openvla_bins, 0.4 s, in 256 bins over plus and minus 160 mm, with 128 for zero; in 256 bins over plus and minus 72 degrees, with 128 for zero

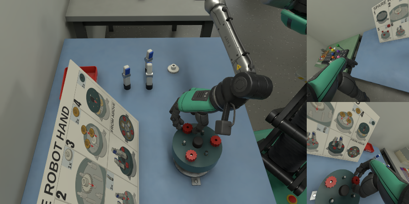R 88 64 687, -2 63 78, -88 -37 28, 26, tips 15 26 124, 24 67 125, 6 67 125, -10 40 66, -22 40 59. L 333 223 400, -2 62 78, 75 -51 42, 96, tips 15 12 123, 21 -106 124, 4 -106 125, -12 -107 122, -28 -104 102. Base. Camera 686, 2 -62 -78

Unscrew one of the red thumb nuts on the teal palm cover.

128 128 128 127 133 136 54 128 126 128 128 123 128 128 123 128 128 128 128 128 128 128 128 128 128 128 128 128 255 128 128 128 128 128 128 128 128 128 128 128 128 128 128 128 128 128 128
